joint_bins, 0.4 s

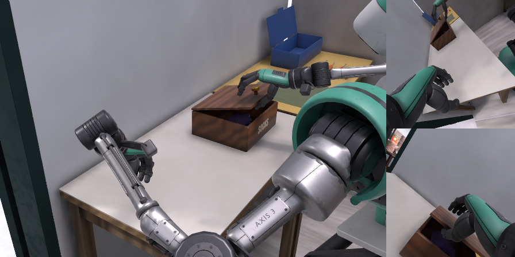R joints 69 66 -74 124 -164 30 -117, 548 -105 963, 50 30 -82, 71 41 58, 51, tips 15 14 125, 21 80 125, 4 80 125, -12 80 122, -27 82 109. L joints 13 61 13 102 94 -90 -54, 437 382 928, 1 0 -100, -44 90 -1, 46, tips 15 -16 124, 21 -77 125, 4 -78 125, -12 -78 121, -28 -80 109. Torso joints 229. Base. Camera -236 786 1504, 67 -57 -48, -64 -77 1

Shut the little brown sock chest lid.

34 116 206 128 124 119 87 130 128 128 128 128 128 128 128 128 128 128 128 128 128 128 128 128 128 128 128 128 128 128 122 128 128 128 128 128 128 128 128 128 128 128 128 128 128 128 128 128 128 128
